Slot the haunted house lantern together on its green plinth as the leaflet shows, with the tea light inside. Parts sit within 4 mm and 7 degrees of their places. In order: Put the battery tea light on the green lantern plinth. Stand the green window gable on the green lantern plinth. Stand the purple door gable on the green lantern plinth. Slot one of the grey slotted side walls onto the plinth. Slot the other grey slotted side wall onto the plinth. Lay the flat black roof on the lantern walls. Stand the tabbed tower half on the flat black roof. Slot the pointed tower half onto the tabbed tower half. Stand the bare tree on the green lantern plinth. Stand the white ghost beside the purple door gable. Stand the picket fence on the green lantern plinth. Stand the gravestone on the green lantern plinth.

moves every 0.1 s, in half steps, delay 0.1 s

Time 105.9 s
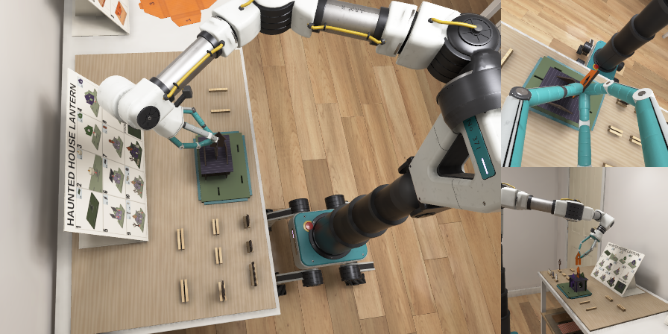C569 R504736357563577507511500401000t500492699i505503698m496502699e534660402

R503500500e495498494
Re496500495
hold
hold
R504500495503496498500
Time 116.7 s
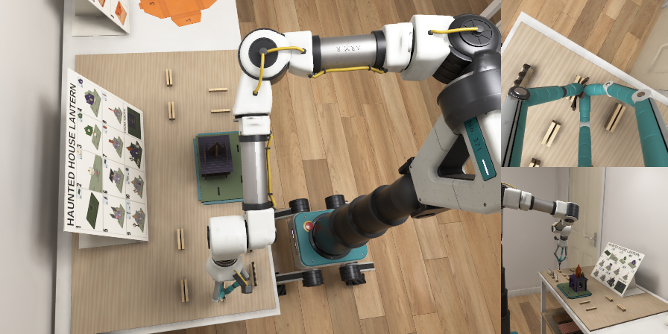C569 R516768262504594465401500487000t500492699i504503699m495504698e529665371

R503494498
R503476498e497480502
R503450500
R501424514
R500412534
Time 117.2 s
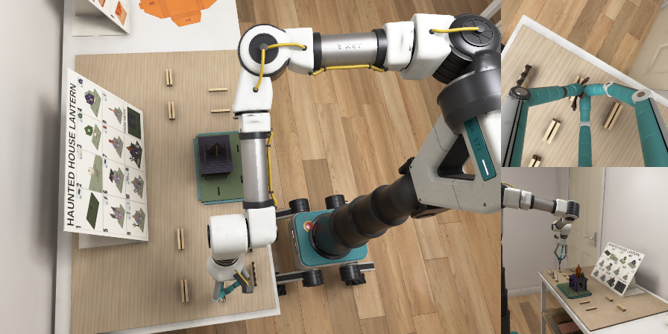C569 R516763262504594465401500487000t500492699i504503699m496504699e529662371

R499432576e500448577
R494460614e509464607
R494490641502500499500e520480629
R494504651e529490630
R494512651e536492627
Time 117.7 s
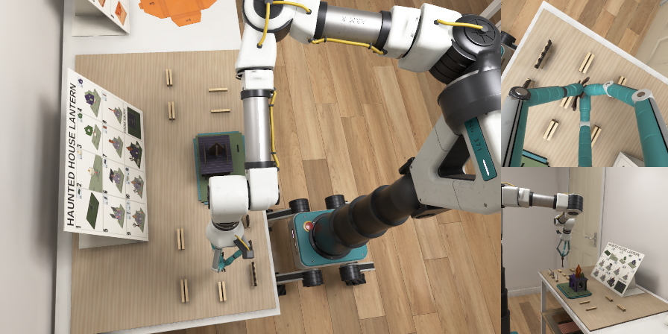C569 R514753283504594465401500487000t500492699i504503699m496504699e529653389

R496516650e544494624
R496518647e551496619
R496520642e556498613
R496520632e555498599
R496520620e553498585
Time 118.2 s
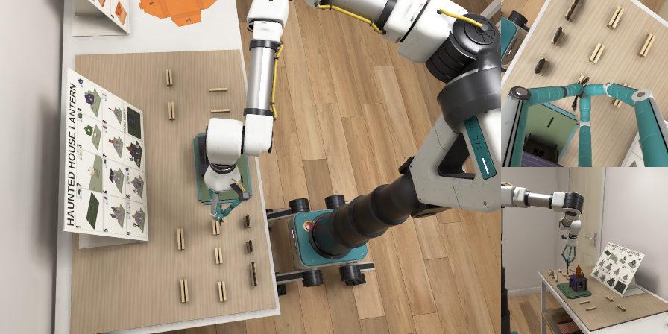C569 R512757315504594465401500487000t500492699i504503699m496504699e539652416

R497520601
R499520583503500500500
R500520557
R500522537
R500516517
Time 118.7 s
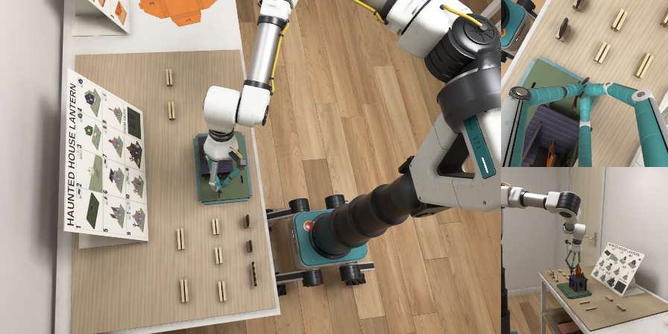C569 R511762334504594466401500487000t500492699i504503699m496504699e548652430

hold
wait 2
R503498498
R502500496502502499500
R502502496503506498500
R502506496
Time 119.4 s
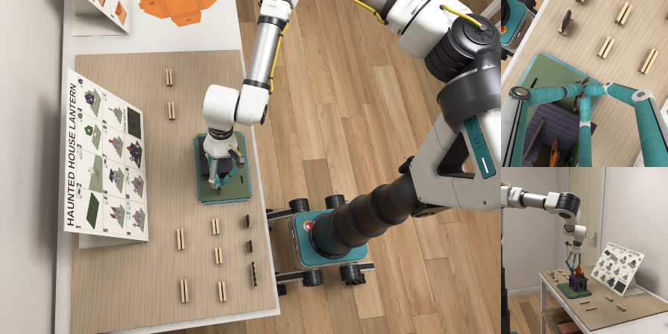C569 R511764336504594466401500488000t500492699i504503699m496504699e549653431

R502508496503502498500
R503510498
R503510498
R502510499
R502510499
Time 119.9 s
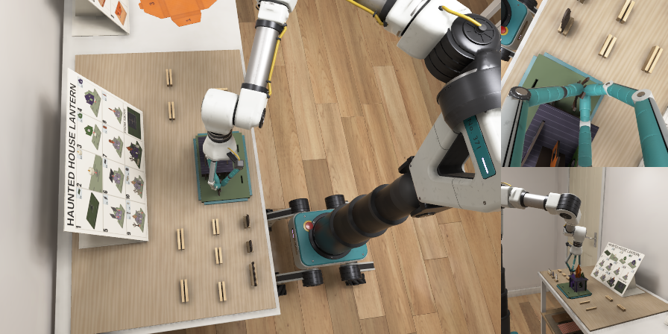C569 R511766335505595468401502489000t500492699i504503699m496504699e548654429

R502510499
hold
R503502498
hold
hold
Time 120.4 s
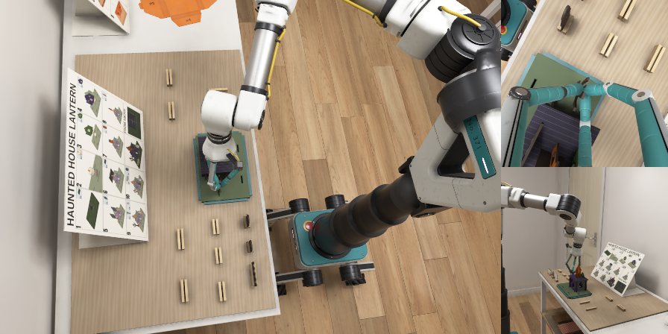C569 R511768335505595468401502489000t500493699i504503698m496504698e547655429

Rt500496500i506502501m494502501
hold
Rt500496500i506503501m494502501
Ri505503501m495502501
Rt500501500i503502500
Rt500501501i501501500m499501500
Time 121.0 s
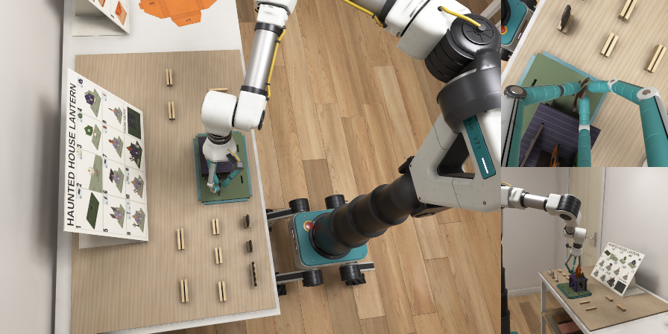C569 R511768335505595468401502489013t500488699i511507700m489506700e547655429

hold
hold
hold
R502488499
R502480499
R502470499
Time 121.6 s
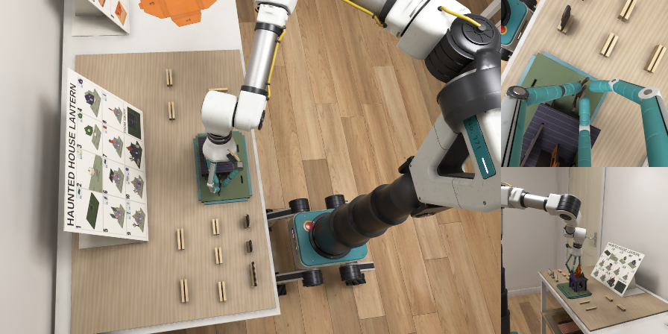C569 R511768335505595468401502489013t500489699i512507699m489507700e547655429

R503466498e505482506
R503462498e504478509
R502462499e506478508
R503474498
hold
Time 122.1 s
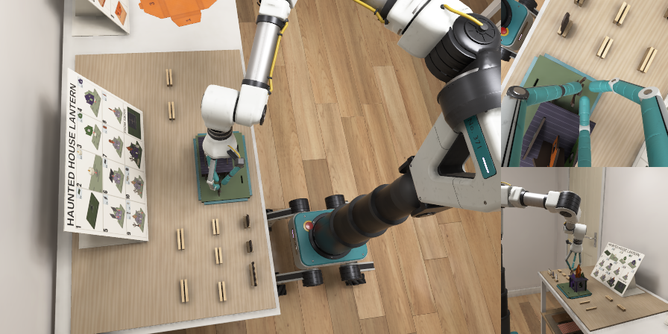C569 R511761335505595468401502489013t500489699i512507699m489507700e548652430

R503496498
hold
hold
hold
R496490498497498502500t500496500i501500500m498501500
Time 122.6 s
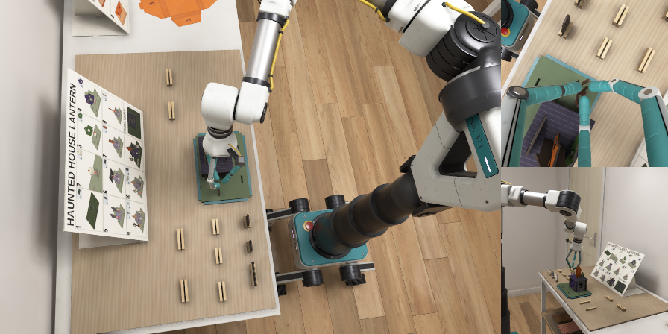C569 R511759336505595468401502489013t500489699i512507699m489507700e548651431

R490486497495496504500t500490500i506503500m493504500
R492492499t500486500i511506500m489506500
R497506500
R500512500
R502508499
